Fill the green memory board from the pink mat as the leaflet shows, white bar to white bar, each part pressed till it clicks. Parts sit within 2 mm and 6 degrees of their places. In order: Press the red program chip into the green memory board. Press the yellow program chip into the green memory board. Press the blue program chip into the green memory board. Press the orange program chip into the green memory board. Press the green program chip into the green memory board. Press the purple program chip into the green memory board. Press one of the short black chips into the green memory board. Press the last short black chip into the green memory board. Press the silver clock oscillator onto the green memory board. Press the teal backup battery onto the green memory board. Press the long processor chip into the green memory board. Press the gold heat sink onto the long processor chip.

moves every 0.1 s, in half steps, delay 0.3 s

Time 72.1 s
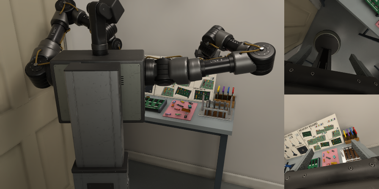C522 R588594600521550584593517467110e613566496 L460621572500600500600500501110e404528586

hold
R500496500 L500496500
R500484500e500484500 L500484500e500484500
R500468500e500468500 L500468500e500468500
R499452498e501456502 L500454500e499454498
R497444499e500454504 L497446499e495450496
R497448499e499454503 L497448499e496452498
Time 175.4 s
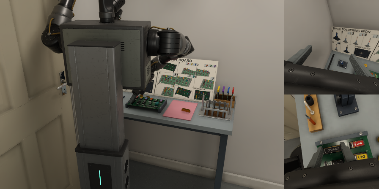C522 R478678649453587517535500594050e555580614 L448565666483560578591541489110e418481605

R500526500
hold
hold
hold
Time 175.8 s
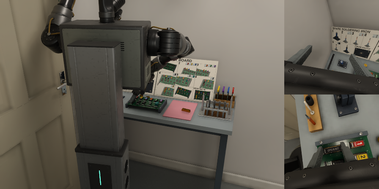C522 R478678649453586518535500594050e555580614 L449564666483560578591541489110e418481606

R500514500
R500506500
R500500500
R500498500499500498510
R500498500499500498509
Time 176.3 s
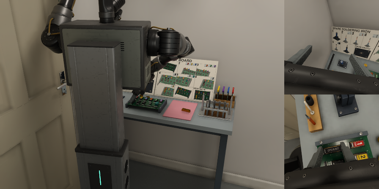C522 R478678649453586518535500594050e555581614 L448565666483560578591541489110e418481606

hold
hold
hold
hold
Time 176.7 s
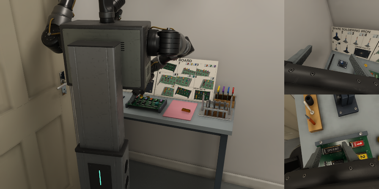C522 R478678649453587517535500594059e555580614 L448565666483560578591541489110e418481605

R502490499
R507480496500504500500
R525470492496514498500
R549470485493528492508
R583472479496546486500e550468486
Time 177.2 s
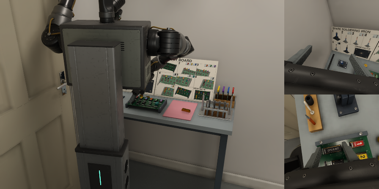C522 R478678649453587517535500594059e555579614 L448565666483560578591541489110e418481605

R607478469500562481500e559466481
R623484464508574481500
R629490463513578483500
R632496461514578489500
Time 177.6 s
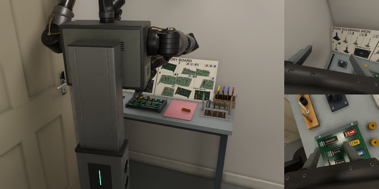C522 R488672646462590523553501585067e563574612 L448565666483560578591541489110e418481605

R631500462513576495500e547504470
R634504462507576500500
R632506463503574505500
R631510462497572511500
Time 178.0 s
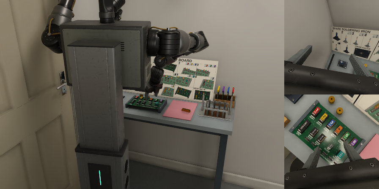C522 R513669639489590543588488547067e575572606 L448565666483560578591541489110e418481605

R626512462497568514500
R617516465498562513500e561498438
R601518470501554509500
R580518478505544504500
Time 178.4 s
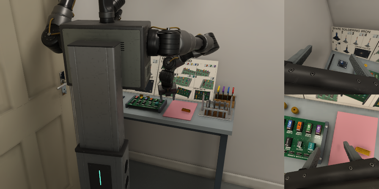C522 R540670631510589545600491496067e588573597 L448565666483560578591541489110e418481605

R560520483505534501500
R538520489504522500500
R519516493504510500500
R508510498
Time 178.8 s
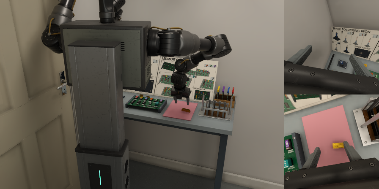C522 R562673625520589540591499458067e599573585 L449565666483560578591541489110e418481605

R502504499
hold
hold
hold
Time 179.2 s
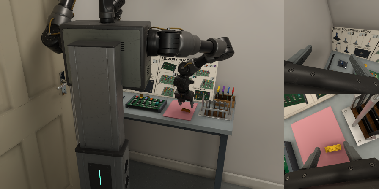C522 R567677623524588540586500449067e601576581 L449565666483560578591541489110e418481605

hold
R498500501
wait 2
R497498499
hold
R500502500
R502512499
